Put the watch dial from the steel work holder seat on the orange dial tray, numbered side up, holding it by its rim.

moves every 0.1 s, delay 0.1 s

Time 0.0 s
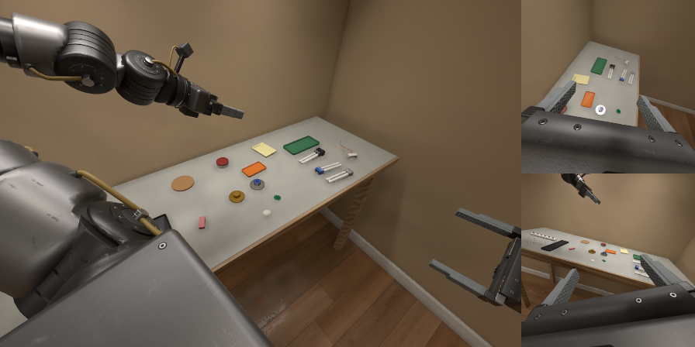C541 R589591308430507571563459566110e637597195 L478560388564550559566504425110e387503312

hold
R500502500 L500502500
R500508500e500508500 L500508500e500508500
R500516500e500517500 L500517500e500517500
R500524500e500524500 L500525500e500524500
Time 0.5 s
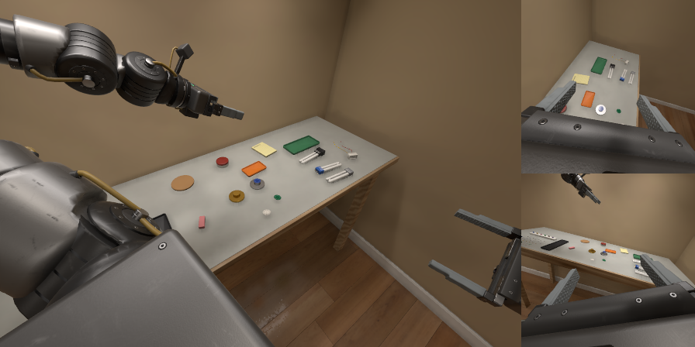C541 R589592308430507571563459566110e637597195 L478561388564550559566504425110e387502312

R500528500e499526499 L500529500e499527502
R500528500e499525499 L500527500e499526502
R500524500e500523500 L500523500e500523501
R500521500e500522500 L500521500e500522500
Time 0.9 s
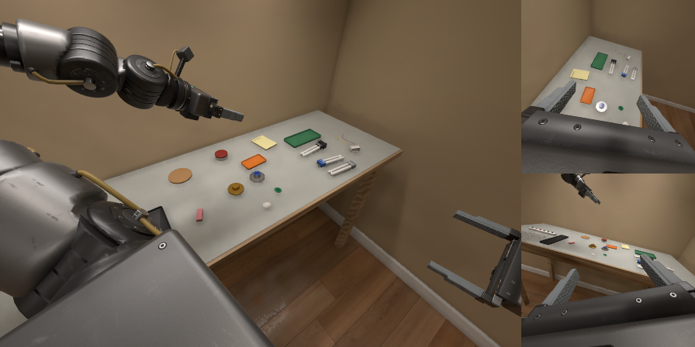C541 R589593308430507571563459566110e637598195 L478562388564550559566504425110e387504312

R500522500e500523500 L500522499e500522500
R500522500e500523500 L500522499e500522500
R500521500e500521500 L500520500e500521499
R500515500e501518500 L500515500e501518497
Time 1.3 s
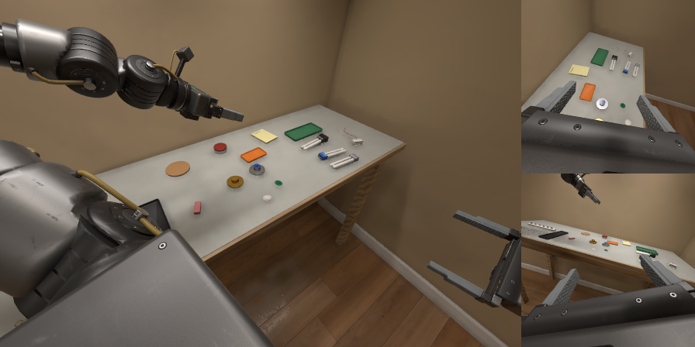C541 R589593308430507571563459566110e636597195 L478562388564550559566504425110e387503313

R500508499e501512500 Le502510497
hold
hold
hold
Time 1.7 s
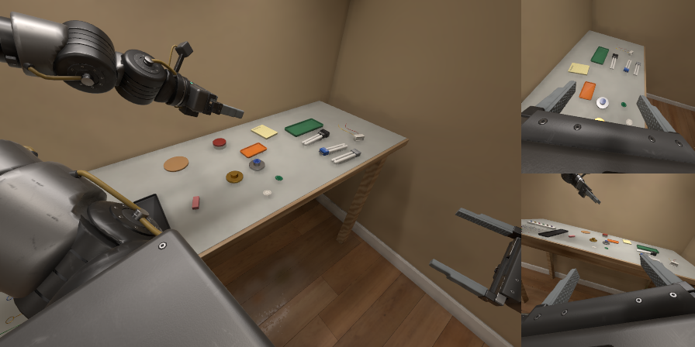C541 R589591308430507571563459566110e637598195 L478560388564550559566504425110e387503312

hold
hold
L504506503498497501500
L508512506497494501500
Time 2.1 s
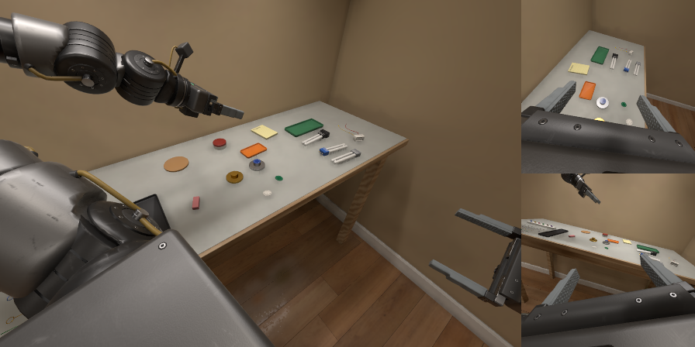C541 R589591308430507571563459566110e637598195 L478561388564550559566504425110e387503312

L513522511494490503500
L516529514492487504495
L518534516490484504500
L518535515490483504483e553487542
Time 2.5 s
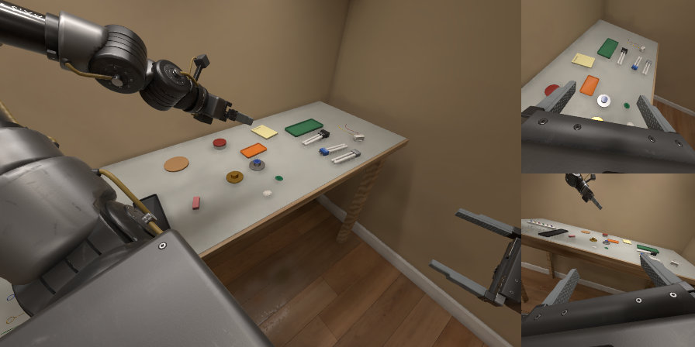C541 R589591308430507571563459566110e637598195 L484570393552558563577500436105e397498321

L517536514490484504500e552496542
L516537514490484504488e552503542
L514538513490483504500e554506540
L514538512490483505489e553510537
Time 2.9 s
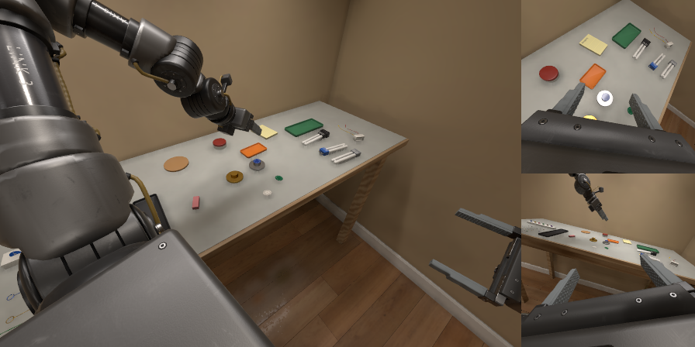C541 R589591308430507571563459566110e637598195 L490585399534569564589497455080e418495338

L513538510490483505500e552515534
L512538509491484504492e547519531
L509535507492486503500e540521526
L507530505493488503497e531520521
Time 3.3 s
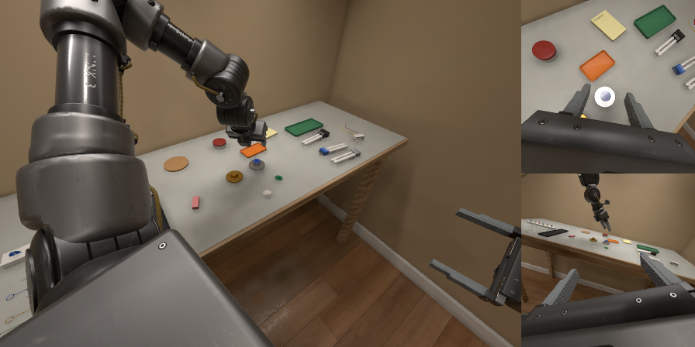C541 R589591308430507571563459566110e637598195 L495600403515579559597498477061e439500353

L504523503494491502500e521517515
L503515501496494502500e513513510
L501507500
hold
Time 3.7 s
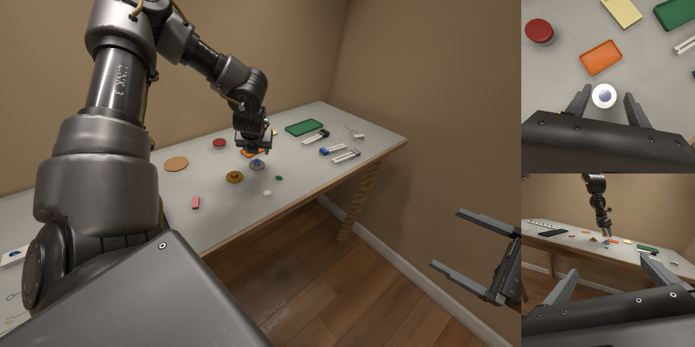C541 R589591308430507571563459566110e637597195 L497608404506584554599500489058e448507359

hold
L500500500500500500488
L500500500
hold
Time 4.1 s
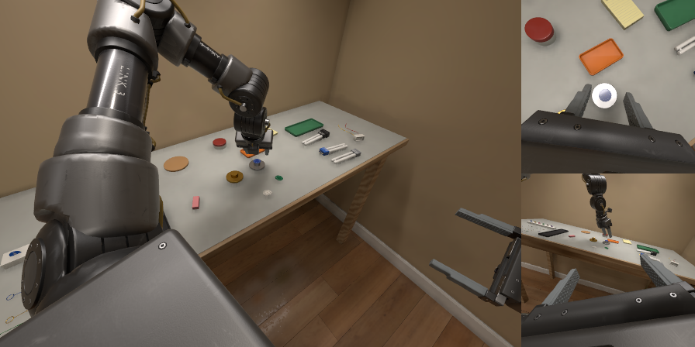C541 R589591308430507571563459566110e637597195 L497609404506584554599500489057e449508360

hold
hold
hold
L500505502500500500497
L499510503500500500496e497511507
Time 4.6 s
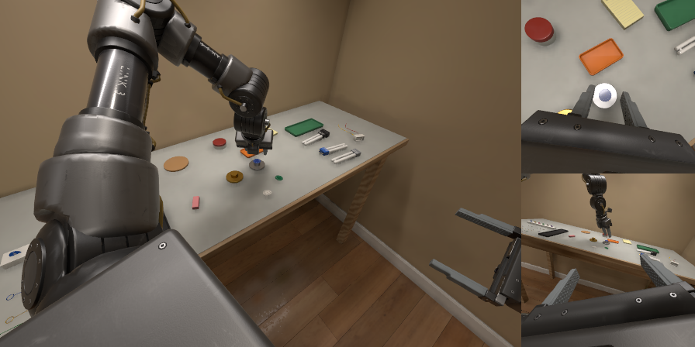C541 R589591308430507571563459566110e637597195 L497609404506584555599500489043e449508360

L499514503500500500497e498513508
L499515503e500513507
L500514502500500500497
L500511500
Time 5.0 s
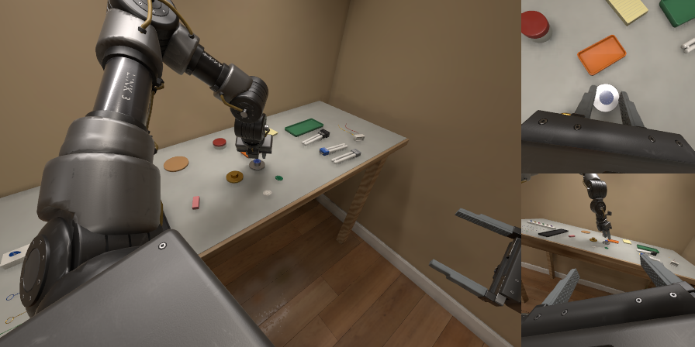C541 R589591308430507571563459566110e637597195 L497614405506584554599500489037e449512362

L501507500
L500505500
L500502500
hold
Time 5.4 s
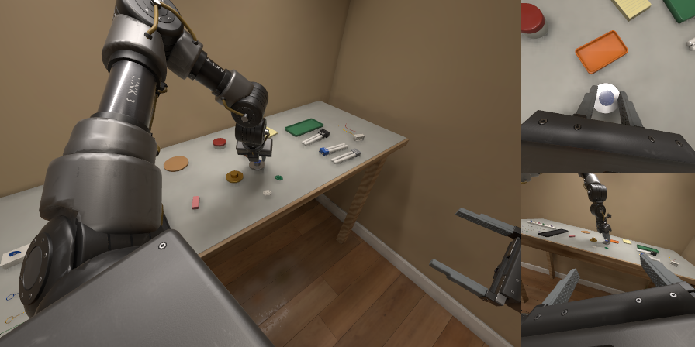C541 R589591308430507571563459566110e637597195 L497617405506584554599500489037e450514363

L500500499500500500497
L500500500500500500496
hold
L499500500500500500497
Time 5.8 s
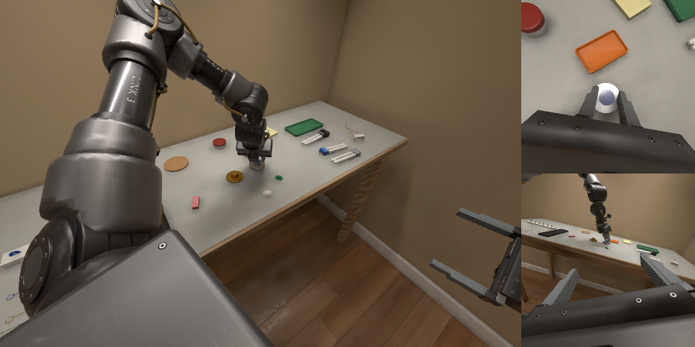C541 R589591308430507571563459566110e637597195 L497617405506584554599500489033e450515364

hold
L500499500500500500497
hold
L500500500500500500497
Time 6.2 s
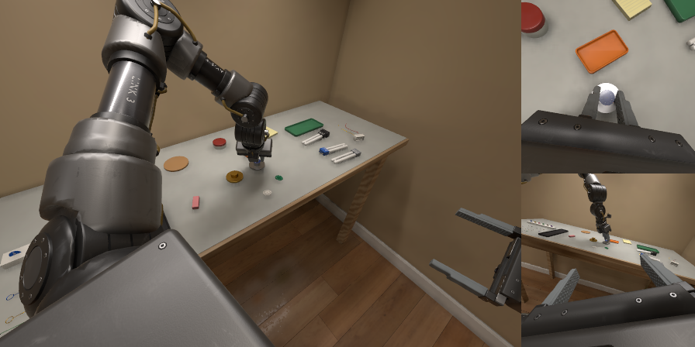C541 R589591308430507571563459566110e637597195 L497617405506584554599500489027e450515364

hold
hold
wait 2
L500498500
L500495500
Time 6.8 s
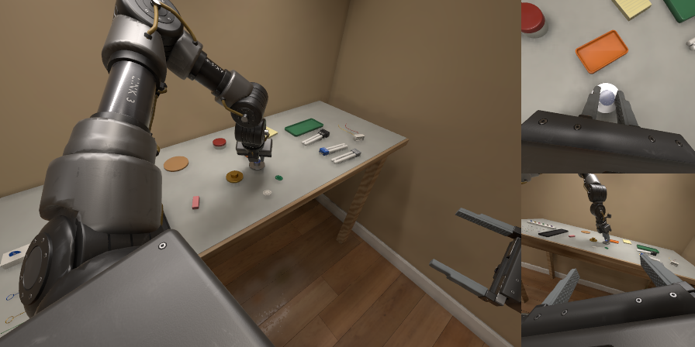C541 R589591308430507571563459566110e637597195 L497617405506584554599500489027e450515364

L500489500
L500485502500499500500
L499482507500497500500
L498482514501494500500e496497499
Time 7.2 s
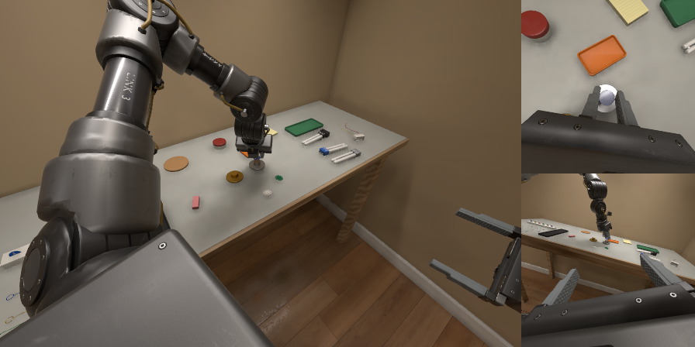C541 R589591308430507571563459566110e637597195 L497613406505584554599500490027e449512362

L496486523501492500500e497505503
L494492531501490500500e503508505
L493500538501488500500
L494507539501487500500
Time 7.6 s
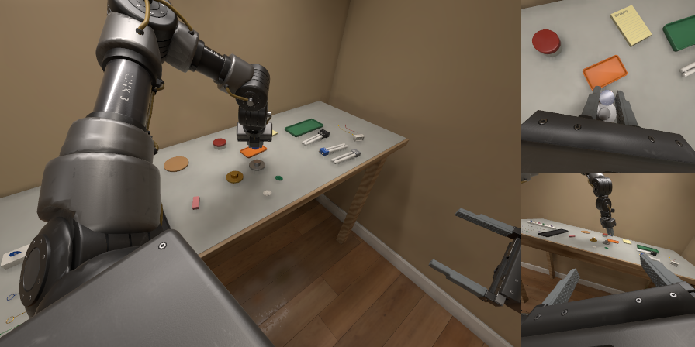C541 R589591308430507571563459566110e637598195 L495608418498583556600500504027e450514363

L495514533501489500500
L496517524502491500500
L497516514502493500500
L498512506501495500500
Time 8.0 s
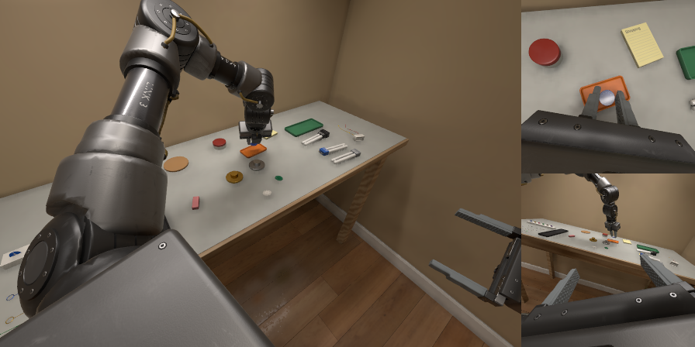C541 R589591308430507571563459566110e637598195 L493614428491582556599500517027e455519366

hold
L500502500
hold
hold
L500504500
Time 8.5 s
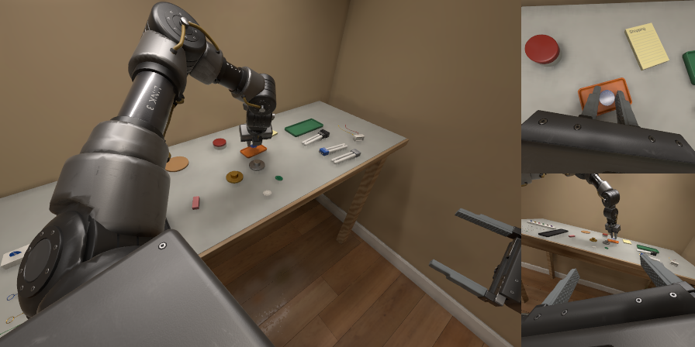C541 R589591308430507571563459566110e637598195 L493616429489582556598500520027e458521367

L500509500
L499511500
L499510500
L499508500
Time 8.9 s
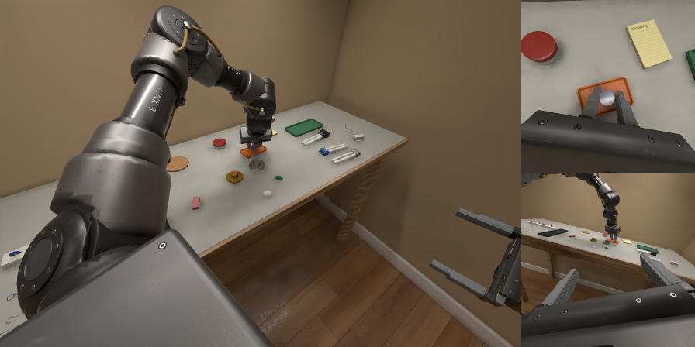C541 R589591308430507571563459566110e637598195 L493619429489582556598500520027e459523368

L500505500
hold
hold
hold
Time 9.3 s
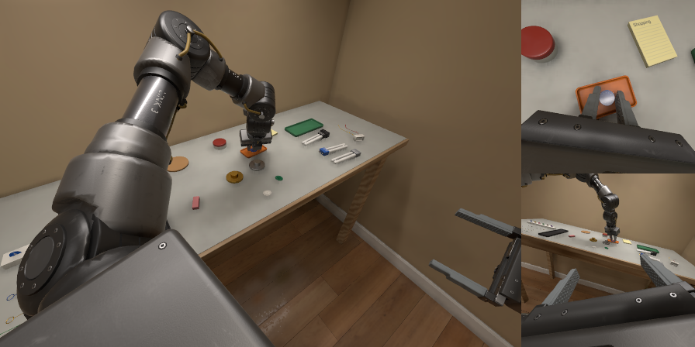C541 R589591308430507571563459566110e637598195 L493621429489582556598500520027e459524368

L500500499500500500508
hold
L500500500
hold
L500497500
